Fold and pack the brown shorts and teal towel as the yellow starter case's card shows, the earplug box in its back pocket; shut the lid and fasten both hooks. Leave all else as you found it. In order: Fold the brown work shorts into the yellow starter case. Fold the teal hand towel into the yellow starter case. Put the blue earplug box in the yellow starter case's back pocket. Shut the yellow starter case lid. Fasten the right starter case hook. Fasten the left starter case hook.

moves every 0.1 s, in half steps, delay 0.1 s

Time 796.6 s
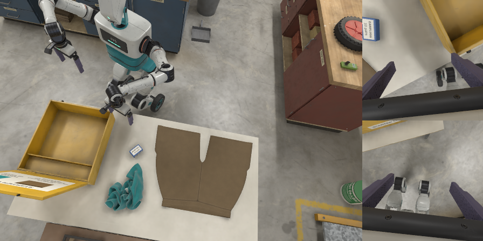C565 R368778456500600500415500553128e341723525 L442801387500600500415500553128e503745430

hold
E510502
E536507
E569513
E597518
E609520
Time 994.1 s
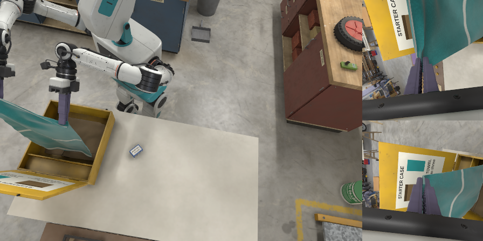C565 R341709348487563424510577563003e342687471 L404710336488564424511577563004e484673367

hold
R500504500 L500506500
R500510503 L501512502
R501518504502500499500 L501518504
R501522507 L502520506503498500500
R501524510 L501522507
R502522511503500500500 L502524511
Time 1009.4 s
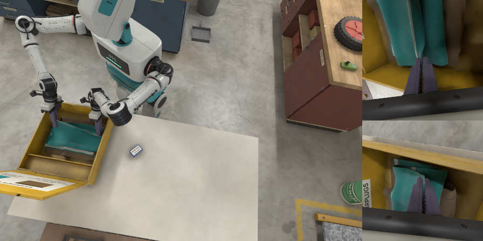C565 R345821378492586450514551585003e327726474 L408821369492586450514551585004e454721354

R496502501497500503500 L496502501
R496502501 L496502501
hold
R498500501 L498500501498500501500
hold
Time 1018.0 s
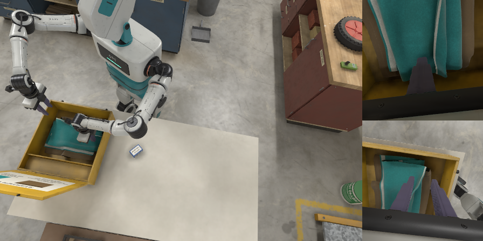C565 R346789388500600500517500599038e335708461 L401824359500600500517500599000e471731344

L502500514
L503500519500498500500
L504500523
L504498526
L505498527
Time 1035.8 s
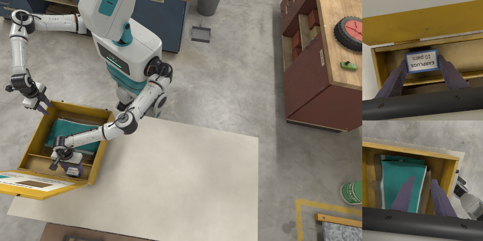C565 R346788388500600500516500599038e335708461 L386814311496597476401500516068e460734350

L500502500500500500500
hold
hold
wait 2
L501500502502500499519
hold
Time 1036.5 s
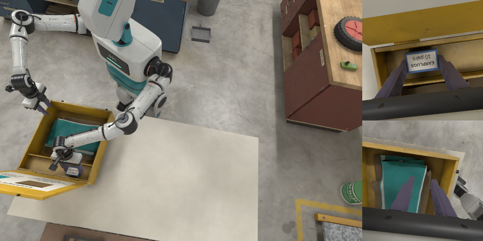C565 R346789388500600500517500599038e334708461 L386814311496597476401500516068e460734350

hold
L500498500499500498500
hold
L500498500
hold
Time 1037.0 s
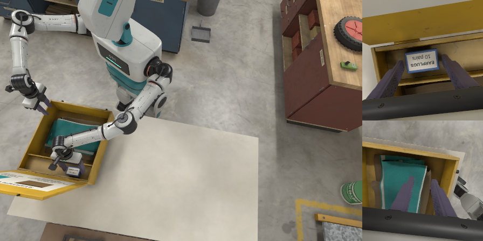C565 R346789388500600500517500599038e334708461 L386814312497597476401501516087e459734350

hold
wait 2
L500492500
L501482502
L502470506
L501462507
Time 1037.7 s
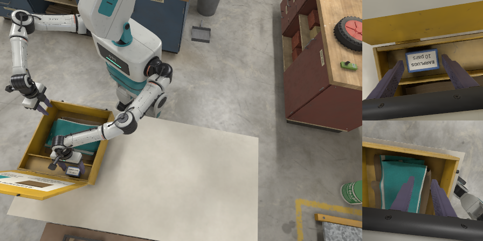C565 R346789388500600500517500599038e334708461 L387812312497597476401501516087e460732350

L504456507
L504450507501500502500
L505454506
L502460506
L502470506500500500500
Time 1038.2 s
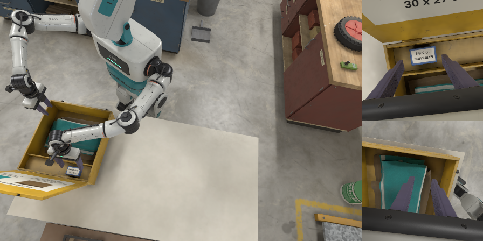C565 R346789388500600500517500599038e334708461 L388799314496597476401500516087e463726348

L501478504
L501490502
hold
hold
hold
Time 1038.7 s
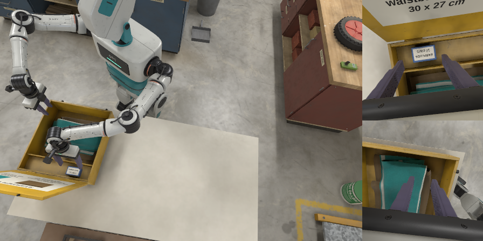C565 R346789388500600500517500599038e334708461 L388794314496597476401500516087e464724348

R500498503500498500540 L504498502504498502460e506494498
R500496506500494500540 L508496501507494505460e513492494
R499494508500492500540 L514492498511492506460
R499494511500490500540 L521488500515488508500
R499492514500488500540 L526486499518486511460
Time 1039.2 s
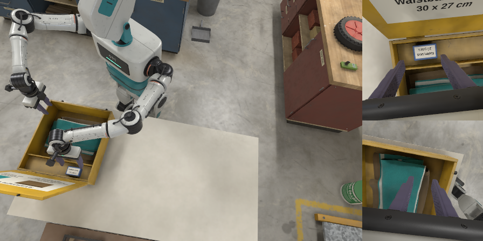C565 R346788390500600500512500599052e334708463 L390793315493598482401495511071e467723346

R499492517500486500533 L526484499519484513500
R499490517500484500500 L526484499522484513500
R499490517500484500500 L526484499523484512500
R499490517500484500500 L526484499522484513500
R500490518500484500500 L524484500522482513500
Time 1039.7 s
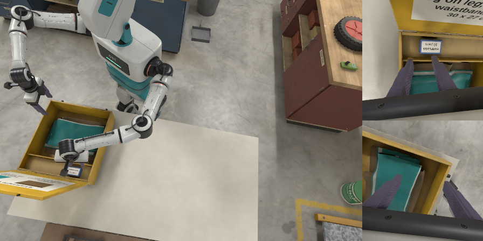C565 R345785394500600499497501600096e333707467 L397789314482598500402482493042e478724342

R500488518500486500500 L524484500520482511500
R500488518502486499500 L523482499520484511500
R499490517503486500500 L521482497522484513500
R500490516501484502500 L521482497522484513500
R500488516500484500500 L521482497522484513500
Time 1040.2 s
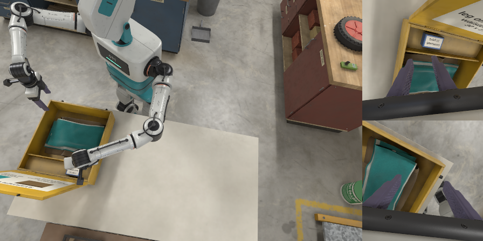C565 R345782399500600500483500599096e331707472 L404784314469594515407474473042e490726340

R500488518500486500500 L521482497522484513500
R502488517500484500500 L520480496520484511500
R502488514500482500500 L520482496520484511500e534506500
R500488516502482499500 L522482495522484513500e534504500
R502488517500482500500 L520480493522484513500
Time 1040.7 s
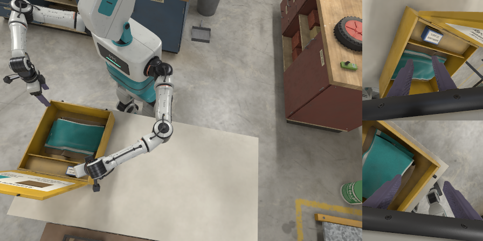C565 R345779404500600500467500594096e330706477 L410778313455585527417470453042e500729339

R502488517500482500500 L521480490522482513500
R500488516500482500500 L522480492522482513500
R500488516500482500500 L522480489520484514500
R500488516502482499500 L521482487520484511500
R502486514502482499500 L519480486520484511500
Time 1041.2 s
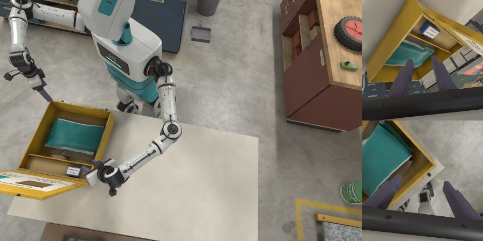C565 R345775408500600499451500587096e330706482 L416773310439572534430472434042e509732340

R502486514500482500500 L521480485522484513500
R502486517501480502500 L520478483520484514500
R502486517501480502500 L517480483520484514500
R500486516500482500500 L516480481522484513500
R500486516500482500500 L514480480522484513500
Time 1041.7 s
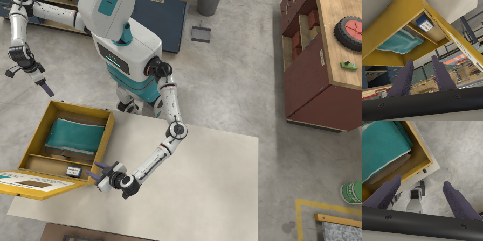C565 R346771413500600500435500576096e329706485 L421767306425556537445479419042e516735341

R503486516500482500500 L511476480520484511500
R503486516500482500500e505494515 L510478478520482511500
R502484517502482499500 L506478479520482514500
R503484519502482499500 L503478479522484513500
R502484517500480500500 L499476477522484513500e504518505
